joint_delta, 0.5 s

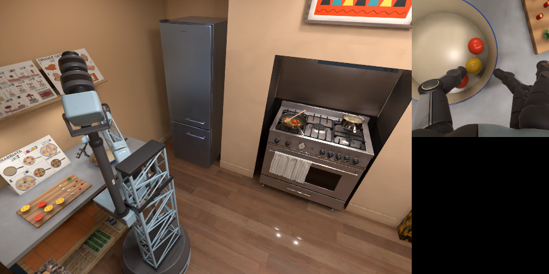R joints 24 54 14 75 -1 77 -85, 743 -140 75, -36 28 -89, 32 93 16, 59, tips 0 -43 176, 30 119 162, 0 40 178, -30 119 161. Torso joints 489. Base. Camera -881 619 1288, 41 -71 -57, -87 -50 0

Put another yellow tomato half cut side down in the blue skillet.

R407357491728538227658501t500499500i500506495m500501500r500506495 B500500500
